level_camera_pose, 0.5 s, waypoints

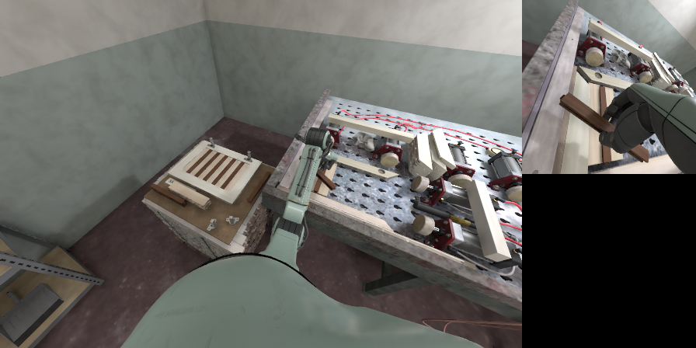R 265 623 550, -9 99 -5, 84 11 54, 18, tips 19 37 149, 30 74 150, 8 74 150, -13 51 67. Base. Head -15 50. Camera 1520, 0 77 64, 100 0 0
R566656388491599495584511554018t500500500i500500500m500500500r500500500 B500500500 E500500

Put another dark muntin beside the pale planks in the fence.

R585660386489599500599511501003t501516496i499493498m500491496
